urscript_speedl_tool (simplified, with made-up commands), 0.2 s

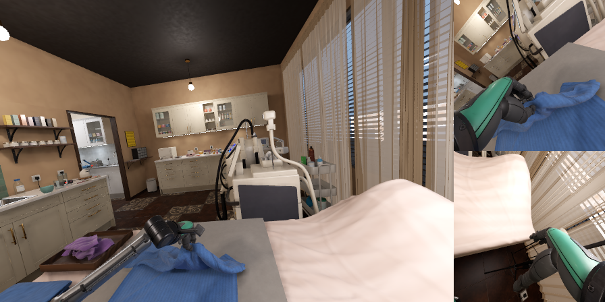R 419 262 -45, 0 100 0, 76 0 65, 96, tips 15 -12 123, 21 106 124, 4 106 125, -13 107 122, -28 104 102. L -183 392 525, 2 97 25, -8 25 -97, 3, tips 15 -40 123, 21 -58 125, 4 -59 125, -12 -55 122, -28 -56 109. Base. Head 50 0. Camera 1330, -1 10 99, 99 12 0

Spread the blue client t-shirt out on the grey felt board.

right: speedl(in_tool([0.002, 0.000, -0.012, 0.00, 0.00, 0.00]), a=5)
right: rq_move(0)
right: set_thumb([0.000, 0.000, 0.000])
right: set_index([0.000, 0.000, 0.000])
right: set_middle([0.000, 0.000, 0.000])
right: set_ring([0.000, 0.000, 0.000])
right: set_little([0.000, 0.000, 0.000])
left: speedl(in_tool([0.000, -0.001, -0.002, 0.00, 0.00, 0.00]), a=5)
left: rq_move(255)
left: set_thumb([0.000, 0.000, 0.000])
left: set_index([0.000, 0.000, 0.000])
left: set_middle([0.000, 0.000, 0.000])
left: set_ring([0.000, 0.000, 0.000])
left: set_little([0.000, 0.000, 0.000])
set_base([0.000, 0.000, 0.00])
set_head([0.00, 0.00])
